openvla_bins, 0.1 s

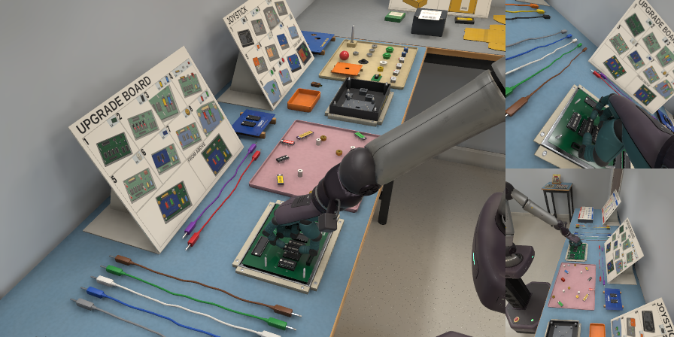R 76 159 939, 3 82 57, -92 -20 34, 16, tips 17 25 106, 18 68 108, 6 45 65, -10 42 59, -22 41 53. Base. Camera 693, -3 -82 -57

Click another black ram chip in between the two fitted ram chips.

128 128 129 128 128 128 2 128 128 128 128 128 128 128 128 128 128 128 128 128 128 128 128 128 128
